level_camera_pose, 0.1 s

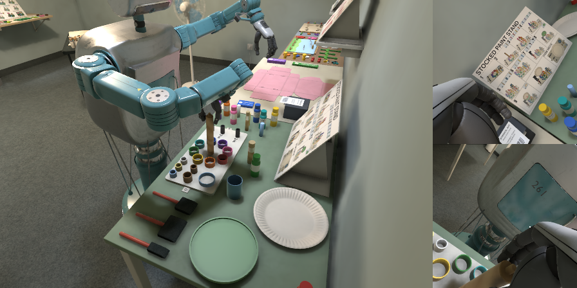R -30 479 782, -1 100 1, -85 -1 52, 35, tips 15 22 124, 22 72 125, 4 72 125. L 211 347 1135, 0 100 0, -72 0 69, 43, tips 15 -18 124, 21 -76 126, 4 -77 125. Base. Camera 1419, -1 61 79, 100 1 0
R493620445499600501415499552035t500500500i500500500m500500500 L553587534500600500428500569043t500500500i500500500m500500500 B500500500

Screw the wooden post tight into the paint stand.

R493620445499600500414499551035
